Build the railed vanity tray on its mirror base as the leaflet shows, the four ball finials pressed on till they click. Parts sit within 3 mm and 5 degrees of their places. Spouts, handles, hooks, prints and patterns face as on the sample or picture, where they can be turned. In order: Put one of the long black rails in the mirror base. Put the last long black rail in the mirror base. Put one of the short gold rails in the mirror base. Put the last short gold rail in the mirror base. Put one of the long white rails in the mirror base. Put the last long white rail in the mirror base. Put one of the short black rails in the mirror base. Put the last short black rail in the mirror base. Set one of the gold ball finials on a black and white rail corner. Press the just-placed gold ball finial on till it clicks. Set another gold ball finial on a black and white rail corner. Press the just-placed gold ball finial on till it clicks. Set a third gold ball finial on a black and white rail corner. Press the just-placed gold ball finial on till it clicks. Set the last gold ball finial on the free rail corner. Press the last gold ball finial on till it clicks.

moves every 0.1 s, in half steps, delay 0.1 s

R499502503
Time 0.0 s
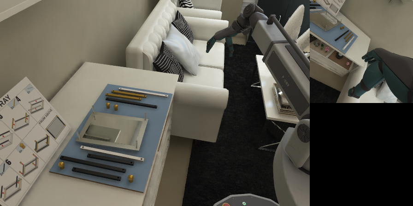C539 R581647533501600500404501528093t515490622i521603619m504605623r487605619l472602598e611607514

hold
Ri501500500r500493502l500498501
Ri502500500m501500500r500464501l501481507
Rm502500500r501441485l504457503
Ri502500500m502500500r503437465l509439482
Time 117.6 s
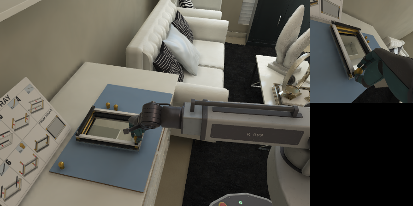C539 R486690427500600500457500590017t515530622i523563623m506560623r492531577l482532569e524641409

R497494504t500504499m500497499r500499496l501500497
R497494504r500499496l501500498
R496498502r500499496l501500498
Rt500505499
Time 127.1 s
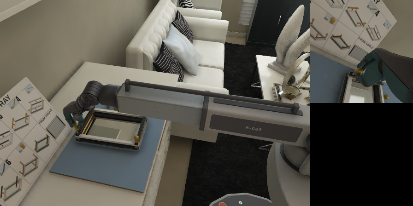C539 R422685436501600506410498544015t515532622i524561623m506561623r492529566l483531559e472639428

R499516503
R499516503t499507498r500500498
R499516503
R498514501
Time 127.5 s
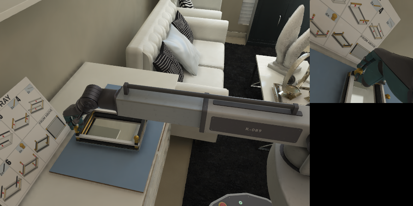C539 R423688436501600506410498544015t515532622i524561622m506562623r492529566l483531559e472641428

R498512501
hold
hold
Rt501505499i500497500
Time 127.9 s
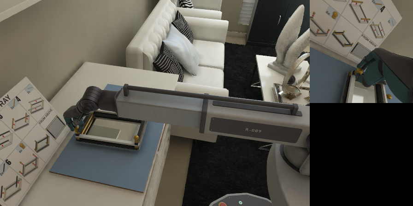C539 R423689436501600506410498544015t514532622i524561622m506562623r492529566l483531559e472642428

R497508504t500502500i500499500m500499500r500500499l501500500
R498508505493500499500t500499500i500501500m500501500r500500501l500500501
R497506508487500501500r499500500l500500501
R497504508489500501500t500499500i500501500m500501500r499500500l500500501
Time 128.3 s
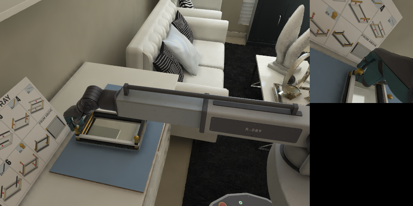C539 R423689436501600504410499544017t514531622i524562623m506563623r492529566l483531559e472642429

R498500505t500499500i500502500m500501500r500500499l501500500
R499494503t500497500i500504500m500503500l501500500
R498488501t501503500i500498500m501498500r499502511l500502512
R496484502t501506500i500494499m501495500
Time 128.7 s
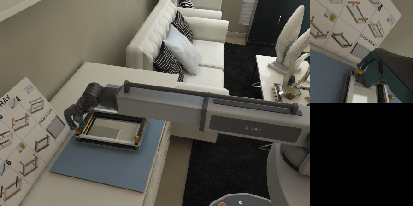C539 R423688436500600500410500544021t514529622i524564623m506565623r492529567l483530559e472641431

R496484502
R499490503t501506500i500495499m500494500r500501503
R499494503t500505500
Rt502516493i498491497m499491496r500500498l501500499
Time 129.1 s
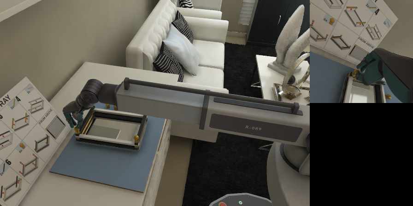C539 R423684436500600500410500544006t515537622i524557622m507557623r491531579l482532570e472637431

Rt500501500i500499500m500499500r500500499l500501500
Rt500499500i500501500
R496508502t500495502l500500501
R498512501t500498501
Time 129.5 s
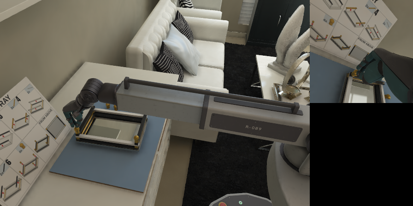C539 R422684436500600500410500544002t515539621i524556622m507556623r491531578l482533570e472637431

R499516503m500501500
R499518503
R497520504
R498520501
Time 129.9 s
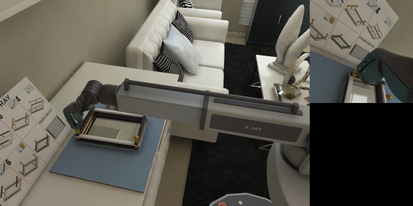C539 R422686436500600500410500544003t515539622i524556622m507557623r491531578l482532570e472639431

R498522501
R496524502
R497526504
Rt500499501
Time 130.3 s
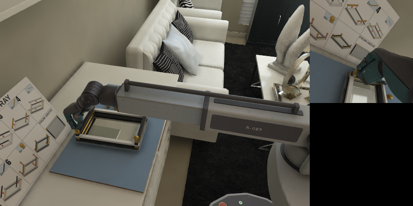C539 R423687436500600500410500544003t515539621i524556622m507557623r491531578l482532570e471640431

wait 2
R498528501m500499500
R498532501i500501500
Rt500499502
R497532504
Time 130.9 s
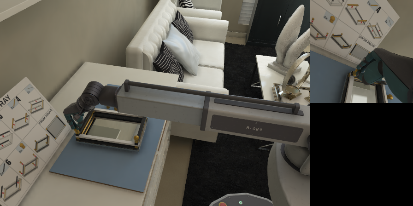C539 R422687436500600500410500544004t515538622i523557622m506557623r491531578l482532570e471640431

Rm499498500
Ri501500500
Rt499496502i501503501m500501500
R497524504t500492502i501507501m500505500
R497518504t500487502i500510501m500510500
R497514504t500485501m500512500
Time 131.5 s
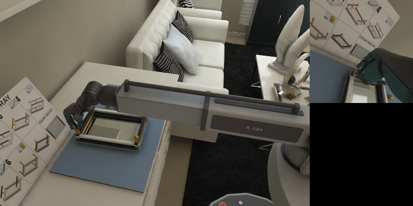C539 R422688436501600500410501544015t515532623i525563623m506562623r491531578l482532570e471640431

R499504503t500490500i499504500m500507500
Rt500497499m501502500
R501504502t500503499m500499500
R498510501t500505499m500498500
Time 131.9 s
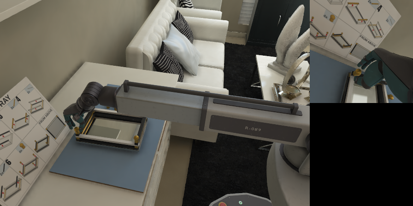C539 R422688436500600500410500544028t515524623i524567623m506568623r491531578l482532570e472640431

R498512501
R498512501
R499512503
hold
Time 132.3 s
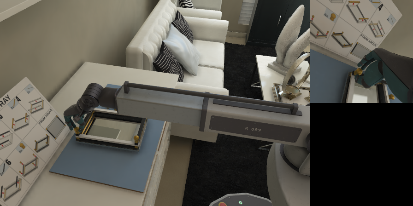C539 R423689436500600500410500544024t515528622i524567623m506567623r491531578l482532570e472642431

hold
Rt500502500i500498500m500498500
Rt500505500i500495500m500495500
hold
Rt500505500i500495499m500495500
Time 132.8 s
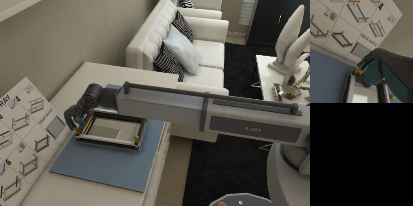C539 R423689436500600500410500544018t515530622i524563623m506563623r491531578l482532570e472642431

Rt500499500i500495499m500495500
Rm500500499
Rt501506498i499500500m500498499r500500499l501500500
Rt501510497m500498498r500499496l501500497
Rt501508498i500501500l502499496
R496502502t501506499i500499500r500499496
